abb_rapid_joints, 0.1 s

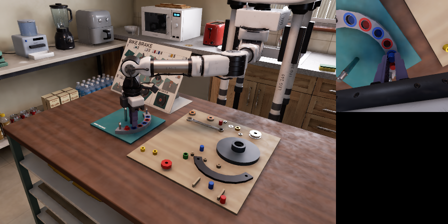R joints -14 94 93 67 85 88 -28, 838 -220 53, 0 0 -100, 43 90 -1, 13. Torso joints 661. Base. Camera 1441 361 536, -73 -51 -46, -58 81 2
MoveAbsJ [-13.6,93.7,93.1,67.4,85.1,88.5,-27.9], vmax, fine, tool0;
g_MoveTo 13.2;
Set_torso [661.3];
Set_base [0.0,0.0,0.0];

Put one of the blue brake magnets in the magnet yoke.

MoveAbsJ [-13.6,93.3,93.4,67.5,85.3,88.0,-27.9], vmax, fine, tool0;
g_MoveTo 0.2;
